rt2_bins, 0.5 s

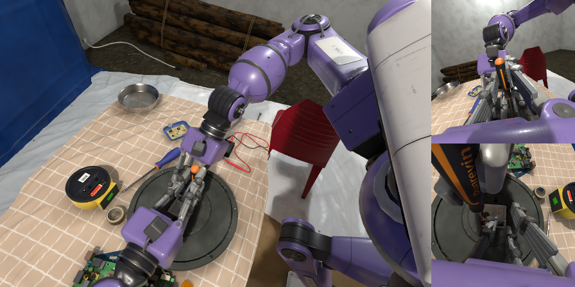R 538 -84 69, 21 60 -77, 96 -29 3, 21. L 502 -59 177, -14 -99 0, -99 14 -1, 18. Camera 409 187 608, 14 -64 -76, -95 -31 9

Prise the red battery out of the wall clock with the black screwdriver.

0 128 128 128 128 128 128 213 125 126 130 128 128 128 238
